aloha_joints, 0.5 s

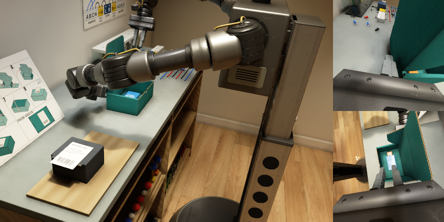R joints 102 31 -92 102 -62 19 77, 531 -81 269, 0 50 -87, 100 4 2, 20. L joints 71 17 -98 49 -30 51 43, 632 35 68, -10 -89 -44, -99 11 0, 0. Torso joints 796. Base. Camera 49 1160 663, 22 -85 -47, -95 -29 8
[1.248, 0.304, -1.713, 0.856, -0.530, 0.887, 0.744, 0.00, 1.781, 0.537, -1.602, 1.782, -1.086, 0.335, 1.338, 0.18, 0.796, 0.000, 0.000, 0.000]

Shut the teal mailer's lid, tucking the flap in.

[1.248, 0.304, -1.713, 0.855, -0.529, 0.887, 0.744, 0.00, 1.889, 0.245, -1.657, 1.358, -1.100, 0.479, 1.251, 0.18, 0.796, 0.000, 0.000, 0.000]
